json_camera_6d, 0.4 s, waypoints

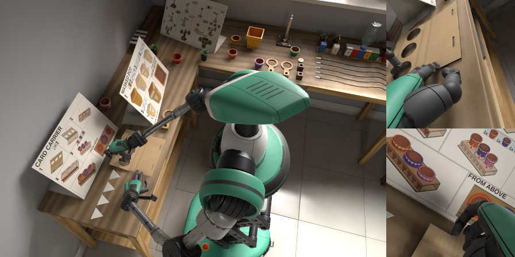R -395 156 1559, -21 66 72, -96 -28 -2, 21, tips 18 22 107, 17 71 109, 6 45 63, -10 44 56, -22 42 51. L -261 315 1488, -2 52 85, 6 85 -52, 47, tips 52 -87 76, 27 -143 98, 5 -155 99, -10 -38 59, -21 -38 55. Base. Camera 2153, 0 -56 -83
{"right": {"position": [-0.395, 0.156, 1.559], "rotation": [-0.191, 0.699, -0.690, -0.959, -0.281, -0.019], "gripper": 0.021, "thumb": [0.018, 0.022, 0.107], "index": [0.017, 0.071, 0.109], "middle": [0.006, 0.045, 0.063], "ring": [-0.010, 0.044, 0.056], "little": [-0.022, 0.042, 0.051]}, "left": {"position": [-0.261, 0.315, 1.488], "rotation": [0.998, -0.040, 0.049, 0.060, 0.852, -0.521], "gripper": 0.047, "thumb": [0.052, -0.087, 0.076], "index": [0.027, -0.143, 0.098], "middle": [0.005, -0.155, 0.099], "ring": [-0.010, -0.038, 0.059], "little": [-0.021, -0.038, 0.055]}, "base": [0.000, 0.000, 0.000]}

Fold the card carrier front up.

{"right": {"position": [-0.394, 0.152, 1.552], "rotation": [-0.161, 0.705, -0.691, -0.948, -0.306, -0.091], "gripper": 0.007, "thumb": [0.014, 0.038, 0.101], "index": [0.021, 0.052, 0.099], "middle": [0.006, 0.045, 0.064], "ring": [-0.010, 0.043, 0.057], "little": [-0.022, 0.042, 0.051]}, "left": {"position": [-0.260, 0.328, 1.496], "rotation": [0.998, -0.055, 0.042, 0.070, 0.802, -0.593], "gripper": 0.031, "thumb": [0.052, -0.087, 0.076], "index": [0.024, -0.134, 0.106], "middle": [-0.001, -0.140, 0.114], "ring": [-0.010, -0.038, 0.059], "little": [-0.020, -0.037, 0.054]}, "base": [0.000, 0.000, 0.000]}
